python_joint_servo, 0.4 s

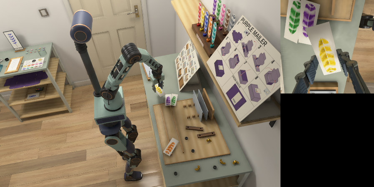R joints 23 29 46 130 -24 26 -69, 380 161 117, 2 20 -98, -95 -30 -8, 50. Torso joints 426. Base. Camera 222 -1045 1399, 0 68 -73, 98 -14 -12
arm.servo_j([0.408, 0.508, 0.807, 2.272, -0.419, 0.452, -1.196])
arm.gripper.move(0.050)
torso.move(0.426)
base.move(0.000, 0.000, 0.000)

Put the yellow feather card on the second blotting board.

arm.servo_j([0.040, 0.576, 0.722, 2.062, -0.401, 0.536, -0.905])
arm.gripper.move(0.046)
